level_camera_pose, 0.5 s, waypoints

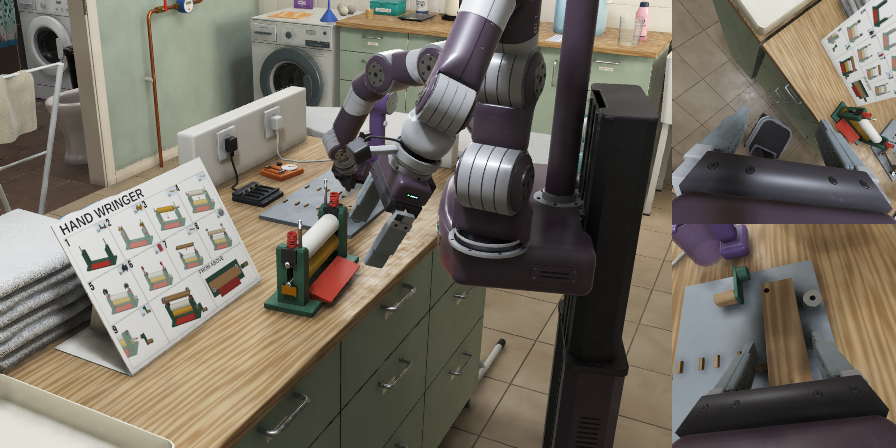R 76 790 2040, 32 75 59, 88 -1 -47, 76. L 47 476 1046, -42 89 16, -18 -26 95, 94. Base. Camera 836, 0 40 92, 100 0 0
R519698760532575559588499453076 L512619511458589516482474595094 B500500500

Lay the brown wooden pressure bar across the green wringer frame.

R519699760531575559589500454036
